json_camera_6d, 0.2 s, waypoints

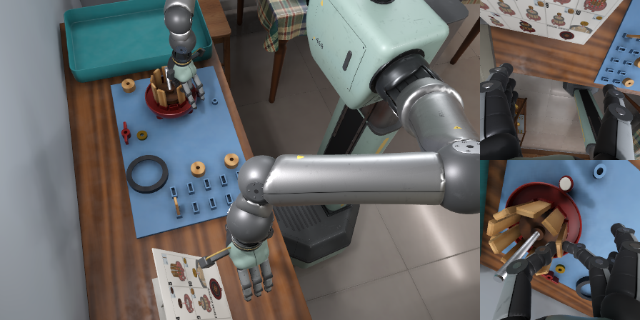R -201 -247 1331, -16 40 90, 77 63 -14, 3, tips 0 -12 145, 23 78 145, 0 10 146, -23 84 143. L 7 211 843, -4 49 87, -40 -80 44, 126, tips 0 76 145, 23 -74 147, 0 -74 147, -23 -74 147. Base. Camera 1183, 4 -49 -87
{"right": {"position": [-0.201, -0.247, 1.331], "rotation": [0.621, -0.667, 0.412, 0.766, 0.626, -0.142], "gripper": 0.003, "thumb": [0.000, -0.012, 0.145], "index": [0.023, 0.078, 0.145], "middle": [0.000, 0.010, 0.146], "ring": [-0.023, 0.084, 0.143]}, "left": {"position": [0.007, 0.211, 0.843], "rotation": [-0.915, 0.332, -0.230, -0.402, -0.804, 0.439], "gripper": 0.126, "thumb": [0.000, 0.076, 0.145], "index": [0.023, -0.074, 0.147], "middle": [0.000, -0.074, 0.147], "ring": [-0.023, -0.074, 0.147]}, "base": [0.000, 0.000, 0.000]}

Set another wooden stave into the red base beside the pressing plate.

{"right": {"position": [-0.201, -0.246, 1.332], "rotation": [0.617, -0.666, 0.419, 0.769, 0.623, -0.143], "gripper": 0.000, "thumb": [0.000, -0.009, 0.144], "index": [0.023, 0.078, 0.145], "middle": [0.000, 0.005, 0.145], "ring": [-0.023, 0.086, 0.143]}, "left": {"position": [0.007, 0.211, 0.843], "rotation": [-0.915, 0.332, -0.231, -0.402, -0.803, 0.439], "gripper": 0.126, "thumb": [0.000, 0.076, 0.145], "index": [0.023, -0.074, 0.147], "middle": [0.000, -0.074, 0.147], "ring": [-0.023, -0.074, 0.147]}, "base": [0.000, 0.000, -0.001]}
